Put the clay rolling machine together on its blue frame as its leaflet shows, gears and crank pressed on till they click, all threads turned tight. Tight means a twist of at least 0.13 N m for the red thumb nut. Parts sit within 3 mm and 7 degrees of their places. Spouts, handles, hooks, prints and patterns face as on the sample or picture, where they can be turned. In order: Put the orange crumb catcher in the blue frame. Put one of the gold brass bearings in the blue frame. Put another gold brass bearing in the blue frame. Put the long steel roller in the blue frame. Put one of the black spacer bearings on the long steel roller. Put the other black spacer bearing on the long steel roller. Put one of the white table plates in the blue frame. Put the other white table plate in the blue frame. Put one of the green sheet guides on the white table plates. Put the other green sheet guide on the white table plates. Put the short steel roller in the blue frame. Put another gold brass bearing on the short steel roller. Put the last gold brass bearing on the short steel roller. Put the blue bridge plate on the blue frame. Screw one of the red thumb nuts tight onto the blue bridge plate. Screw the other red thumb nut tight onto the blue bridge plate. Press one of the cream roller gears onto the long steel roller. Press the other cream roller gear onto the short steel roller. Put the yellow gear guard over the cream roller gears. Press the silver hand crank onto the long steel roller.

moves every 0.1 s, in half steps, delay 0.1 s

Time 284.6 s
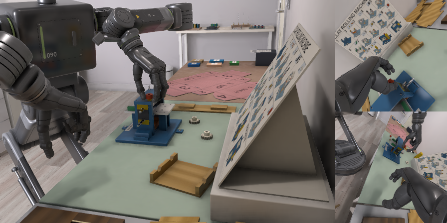C520 R444568399500600500551500586065t515507624i524587625m506586625r490540566l479539559e373519420 L486565464499600500415500553031t519478625i524432625m506431625r490460566l479461560e511517543

L525498544e517496540
L499498544t495495499e511494527
L468498538t499498499e502496506
L459500507
L465496469t501500500
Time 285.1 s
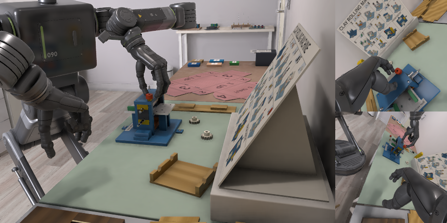C520 R444568399500600500551500586065t515507624i524587625m506586625r490540566l479539559e373518421 L484565472500600499414500551029t514475624i524430625m506431625r490460566l479461560e512516547

L466500450
L466500450i500505500
L498498461500502500500
L534498478i500501500m501505499
L545498508m500501499
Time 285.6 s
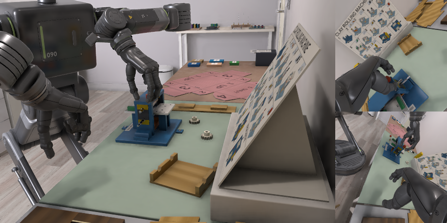C520 R444569399500600500551500586065t515507624i524587625m506586625r490540566l479539559e373518421 L483565461500600501414500551029t515475624i523431626m506431625r490460566l479461560e508517538

L533498532e520496538
L525498541
L523498543t495498500
L499500544t495495499
L470498539t499498500m500500501
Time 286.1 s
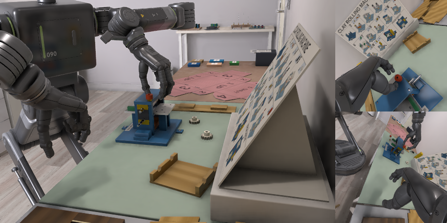C520 R444568399500600500551500586065t515507624i524587625m506586625r490540566l479539559e373518421 L488565471500600500414500551029t515476624i524431625m506431625r490460566l479461560e513517548

L461498505
L465498469
L466498450e472494445
L466498450e472494448
L498498461i500504499e487498474
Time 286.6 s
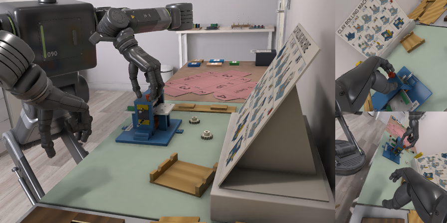C520 R444568399500600500551500586065t515507624i524587625m506586625r490540566l479539559e373518421 L480565464500600500414500551031t515475625i524431625m506427627r490460566l479461560e508516539

L534500478i500501500m501505498e504502505
L546496507
L533496532m500500499
L525500541m500499500
L523500543
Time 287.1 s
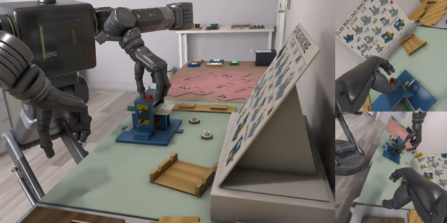C520 R444568399500600500551500586065t515507624i524587625m506586625r490540566l479539559e373518421 L487565466500600500414500551033t519479625i524432625m506431625r490460566l479461560e511517545

L500500546t495495499
L470498539
L461498505t500500499e490494477
L464498470t501500500
L464498452
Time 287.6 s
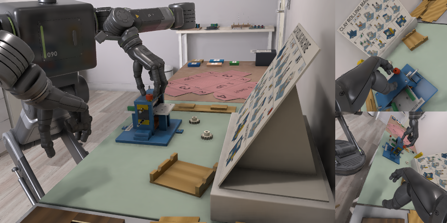C520 R444568399500600500551500586065t515507624i524587625m506586625r490540566l479539559e373518421 L483565470500600500414500550031t514475624i523427626m506431625r490460566l479461560e511516544

L465498449
L499498460i500504499m500503500
L535498477i500501500m500505499
L545498508
L531498529i500499500
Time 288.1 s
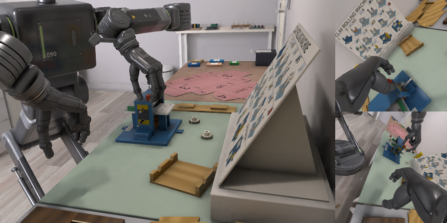C520 R444569399500600500552500586065t515507624i524587625m506586625r490540566l479539559e373518421 L485565462500600500414500551028t515475624i524432625m506431625r490460566l479461560e509517540

L515498526
hold
Lt493497499
Lt492496499
L506498508e502492506
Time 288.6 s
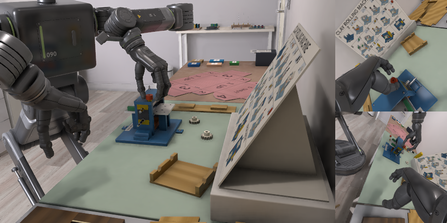C520 R444568399500600500551500586065t515507624i524587625m506586625r490540566l479539559e373518421 L486565465500600500414500551032t519479625i524431625m506432625r490460566l479461560e511517543

L514498522t492494498
L520498535t492493498
L499500544
L468498538t501499500
L458498505t504502501
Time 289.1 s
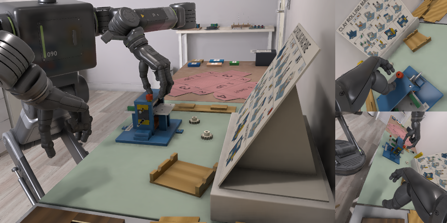C520 R444568399500600500551500586065t515507624i524587625m506586625r490540566l479539559e373518421 L486565473500600500414500551026t511473623i524431625m506432625r490460566l479461560e513517549

L464498467
L467498452e475494446
L468498449i501505499
L498496458i500505499m501502500
L531496475i500501500
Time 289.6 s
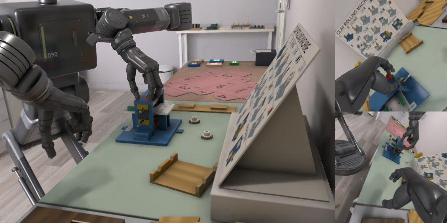C520 R444568399500600500551500586065t515507624i524587625m506586625r490540566l479539559e373519420 L480565462500600500414500551029t514475624i524432625m506430625r490460566l479461560e508516538

L542498508
L533498532
L528498542
L525498544
L503498549t490496499e513496533
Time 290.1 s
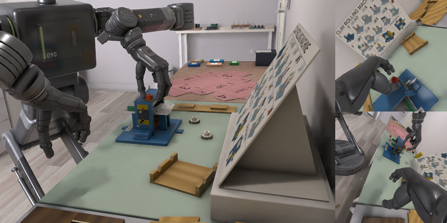C520 R444568399500600500552500586065t515507624i524587625m506586625r490540566l479539559e373519420 L488565468500600500414500551031t518478625i524431625m507432625r490460566l479461560e512517547

L472498542e503494510
L459498507t499499500e490496477
L462500468t501500500
L466498450
L464498444
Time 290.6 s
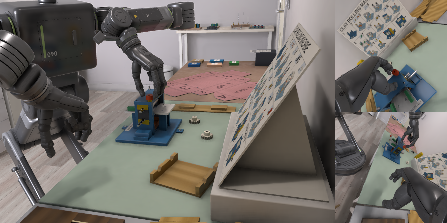C520 R445568399500600500551500586065t515507624i524587625m506586625r490540566l479539559e373518421 L482565468500600500413500550031t514475624i523427626m506430626r490460566l479461560e510516542

L497498457i501505500m500501500
L531498475i500501500
L542496508
L533498532e520496538
L528498542
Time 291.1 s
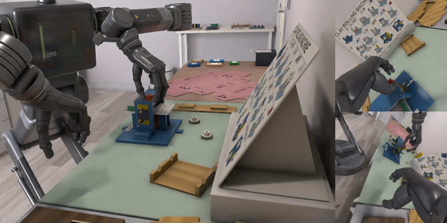C520 R444568399500600500551500586065t515507624i524587625m506586625r490540566l479539559e373518421 L486565464500600500414500552030t520476624i524432625m506431626r490460566l479461560e510517542

L525498541t495499500
L505500529t492495500
L480500510t497497500
L474500493t500499500
L479500483
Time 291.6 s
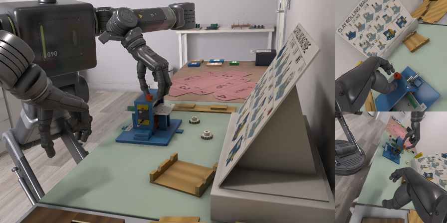C520 R444568399500600500551500586065t515507624i524587625m506586625r490540566l479539559e373518421 L486565469500600500414500551028t514475625i524431625m506431626r490460566l479461560e512517545

L489500489
hold
L500498503
hold
Lt500497500i500503500m500503500
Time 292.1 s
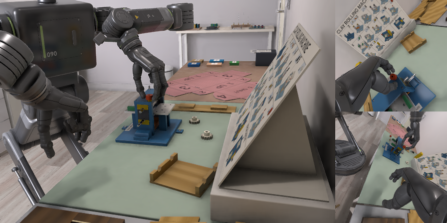C520 R444568399500600500551500586065t515507624i524587625m506586625r490540566l479539559e373518421 L484565467500600500414500551028t515475624i524431625m506431626r490460566l479461560e511517543

Lt500495500i500505500m500505500
Lt500495500i500505500m500505500
Lt500495500i500505500m500506500
Lt500496500i500505500m500506500
Lt500496500i500506500m500506500
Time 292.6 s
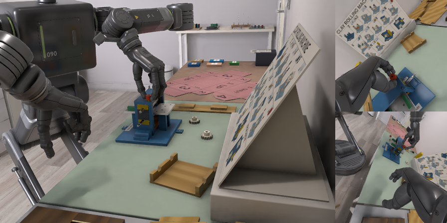C520 R444568399500600500551500586065t515507624i524587625m506586625r490540566l479539559e373518421 L484565467500600500414500551016t515469625i524438626m506439626r490460566l479461560e511517543

Lt500499500i500502500m500501500
L500498503500506500500t501489497i499506498m500505497r500500499l500500499
L500498503500538500500t502478492i498510496m500509495r500500497l501500497
L500498503500570500500t503471488i497514494m499513493e527500560
L501498502498586501500t503473488r500500497
